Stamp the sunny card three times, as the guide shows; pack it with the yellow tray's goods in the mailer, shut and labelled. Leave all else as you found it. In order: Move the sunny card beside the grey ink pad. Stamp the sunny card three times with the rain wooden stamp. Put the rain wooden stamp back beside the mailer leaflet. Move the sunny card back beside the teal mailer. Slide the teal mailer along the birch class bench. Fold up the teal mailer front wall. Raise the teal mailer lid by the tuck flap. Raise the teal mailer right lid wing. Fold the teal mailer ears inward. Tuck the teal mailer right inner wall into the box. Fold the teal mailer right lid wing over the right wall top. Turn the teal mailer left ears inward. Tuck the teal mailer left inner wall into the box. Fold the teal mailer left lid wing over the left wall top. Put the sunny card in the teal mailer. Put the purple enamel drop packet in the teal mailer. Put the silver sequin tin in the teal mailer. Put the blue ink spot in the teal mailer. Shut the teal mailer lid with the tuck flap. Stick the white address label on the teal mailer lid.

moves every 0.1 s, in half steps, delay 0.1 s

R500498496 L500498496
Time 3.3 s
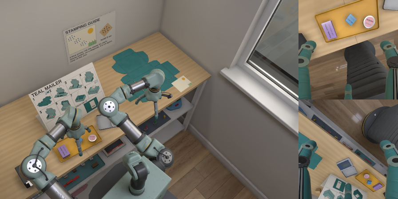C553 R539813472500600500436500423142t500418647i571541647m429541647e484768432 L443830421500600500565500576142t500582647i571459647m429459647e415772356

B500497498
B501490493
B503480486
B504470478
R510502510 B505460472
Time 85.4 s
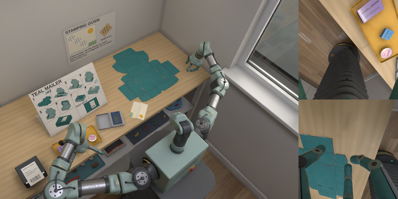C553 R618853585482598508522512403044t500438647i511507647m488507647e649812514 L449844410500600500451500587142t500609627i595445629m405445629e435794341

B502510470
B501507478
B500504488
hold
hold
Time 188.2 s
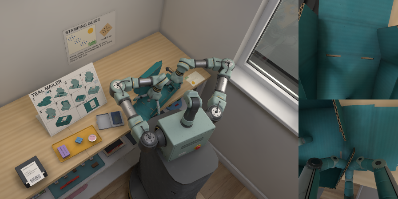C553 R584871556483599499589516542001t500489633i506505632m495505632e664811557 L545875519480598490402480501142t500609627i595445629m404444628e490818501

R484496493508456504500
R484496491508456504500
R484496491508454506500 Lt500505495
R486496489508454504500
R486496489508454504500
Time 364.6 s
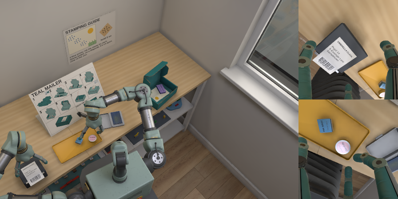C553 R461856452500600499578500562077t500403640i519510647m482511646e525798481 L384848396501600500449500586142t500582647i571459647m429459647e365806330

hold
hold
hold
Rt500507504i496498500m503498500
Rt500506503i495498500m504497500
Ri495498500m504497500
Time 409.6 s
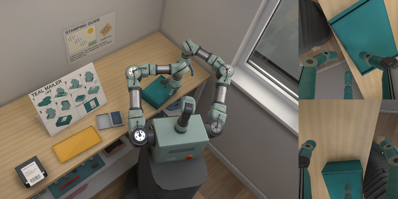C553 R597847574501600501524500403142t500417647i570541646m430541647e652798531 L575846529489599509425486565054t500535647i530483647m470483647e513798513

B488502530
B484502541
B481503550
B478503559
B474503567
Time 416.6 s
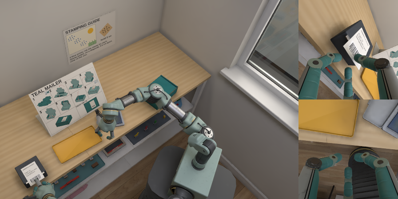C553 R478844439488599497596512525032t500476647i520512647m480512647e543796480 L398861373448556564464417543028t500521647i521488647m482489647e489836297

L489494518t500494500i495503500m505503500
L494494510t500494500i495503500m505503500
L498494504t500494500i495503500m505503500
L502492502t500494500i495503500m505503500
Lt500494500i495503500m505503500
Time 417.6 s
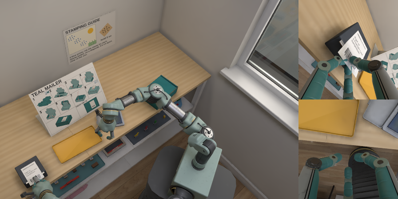C553 R478844439488599497596512525032t500476647i520512647m480512647e543796480 L396859375447556564464417543005t500512647i508495647m491494647e487835301

Lt500497499i497502498m503502499
Lt500493496i492505494m508505495
Lt500492496i491505493m509505495
Li493505495
Li493504496m506504497
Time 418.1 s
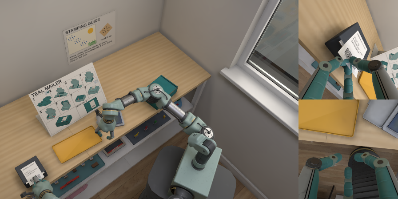C553 R478844439488599497596512525032t500476647i520512647m480512647e543796480 L396859375447556564465417543001t500511646i506497646m493496645e487835301

L506496500
L506488498
L508478496
L510466494
L514456490t500493497m507504496
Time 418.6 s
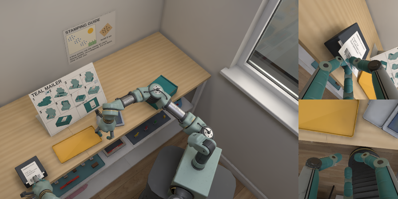C553 R478844439488599497596512525032t500476647i520512647m480512647e543796480 L396858375448556564464417543000t500510646i506497646m493496645e487835301

L515446485t500493497i491504495m508504496
L517442483t500492497i490505494m509505495
L519434479t500492496i489506493m510505494
L525432473t500491495i488507492m511506493
L531430465t500490495i487507492m512507493
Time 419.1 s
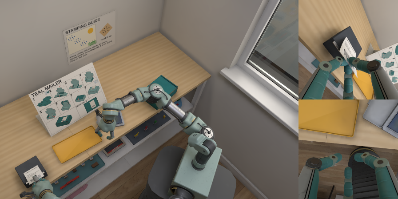C553 R478844439488599497596512525032t500476647i520512647m480512647e543796480 L399846371447556564464417543000t500509646i506497646m494496645e489830297

L539436459t500489494i486508491m513507492
L542448454i485509490m514508491
L544460452t500488494
L531474465
L517486483
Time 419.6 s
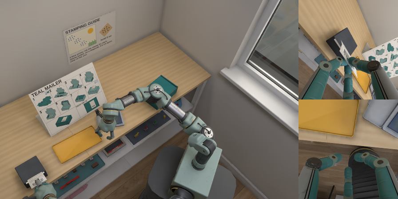C553 R478844439488599497596512525032t500476647i520512647m480512647e543796480 L408835361447556564465417543000t500508646i506497646m494497645e495825287

hold
hold
hold
L545492520496486490500
L588488541491472482500
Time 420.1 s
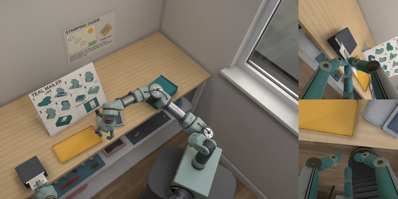C553 R478844439488599497596512525032t500476647i520512647m480512647e543796480 L408835361448556564464417543000t500508646i506497646m494497645e495825286

L624484560489462478500
L630484563489458478500
L628486563491456480500e487450530
L624488564491454480500e480440547
L624488562491454484500
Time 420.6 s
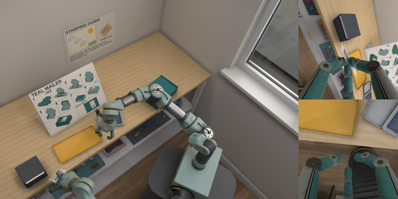C553 R478844439488599497596512525032t500476647i520512647m480512647e543796481 L433833373441568544441427534000t500508646i506497646m494496645e496817286

L626486562492452486500
L626486562494452490500
L626486564494452492500
L626488564494452494500
L626488564494452496500
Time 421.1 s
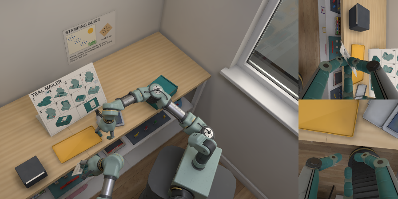C553 R478844439488599497596512525032t500476647i520512647m480512647e543796480 L459831385436574518427433514000t500508646i506497646m494496645e491801303

L628490561494450500500e516394660
L628490561494450502500e538390667
L628488561494450506500e562388670
L620488558494454508500e570410660
L584492541496468506500e554446612
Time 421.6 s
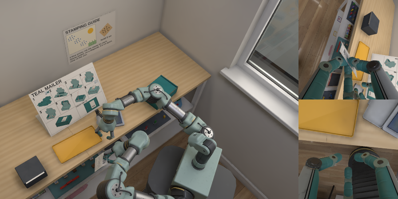C553 R478844439488599497596512525032t500476647i520512647m480512647e543796480 L486829398433573491427432489000t500508646i506497646m494496645e495778337

L543496520
hold
L500498496
hold
hold
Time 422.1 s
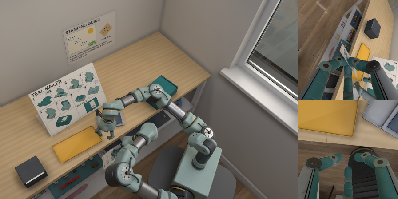C553 R478844439488599497596512525032t500476647i520512647m480512647e543796480 L494828402433572483430431482000t500508646i506497646m494496645e502770352

hold
B501499498
B503497491
B506494481
B510491470
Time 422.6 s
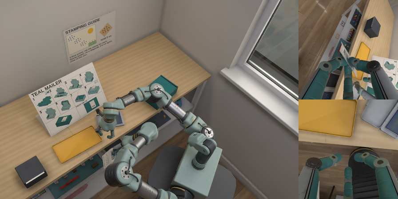C553 R479843443488599498597512523032t500476647i520512647m480512647e545796483 L494828405432572485430431484000t500508646i506497646m494496645e501771355

B513487460
B516484450
B518480441
B521478433
B523476427
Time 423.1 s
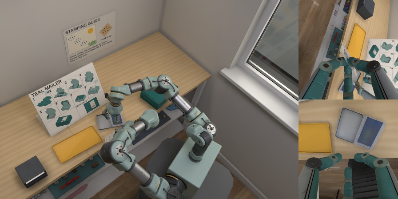C553 R486844472488599500599512507032t500476647i520512647m480512647e555796498 L495828432431572495428431495000t500508646i506497646m494496645e495771377

B524474421
B525472417
B526471414
B527471412
B527471412
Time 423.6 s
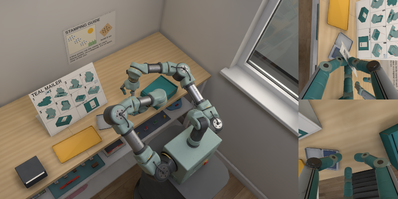C553 R512844518488599503597512479032t500476647i520512647m480512647e584796524 L509828478432572515429431515000t500508646i506497646m494496645e494770424

B527471414
B526472417
B524473420
B523475425
B521477432
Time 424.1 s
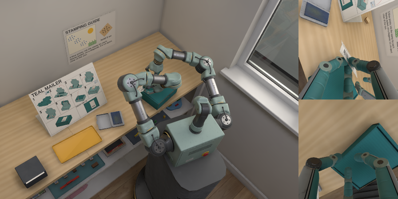C553 R550844558490599506587512452032t500476647i520512647m480512647e622796542 L536828519439572534437431535000t500508646i506497646m494496645e506770473

B519480439
B516483448
B514487457
B510490468
B507493478
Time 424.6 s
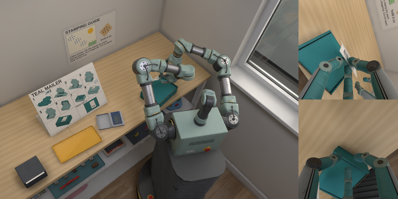C553 R581844576491599508576512437032t500476647i521512647m480512647e650796547 L560828541447572544445431546000t500508646i506497646m494496645e522770503

B504496489
hold
R498498496500500500500
hold
R500498498
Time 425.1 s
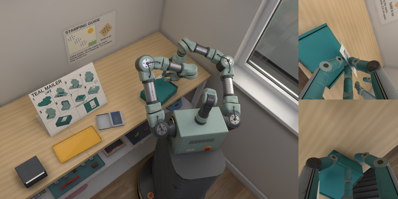C553 R585844578491599508575512434032t500476647i521512647m480512647e656796548 L564828544448572546446431548000t500508646i506497646m494496645e526770509

hold
hold
hold
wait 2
R502498498 B500499501
R504498500500502500500 L502498500500502500500 B500499503
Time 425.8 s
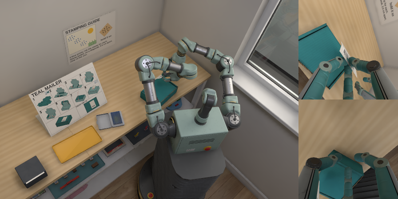C553 R585844578491599508575512434032t500476647i521512647m480512647e656796548 L564828544448572546446431548000t500508646i506497646m494496645e526770509

R508498500 L504498502 B499498505
R510498502500504500500 L504498504500504500500 B499497507
R510496502500504500500 L504498506500504500500 B498496509
R512496504500506500500 L508496508500506500500 B498495511
R514498503500506500500 L508498510500506500500 B498494512
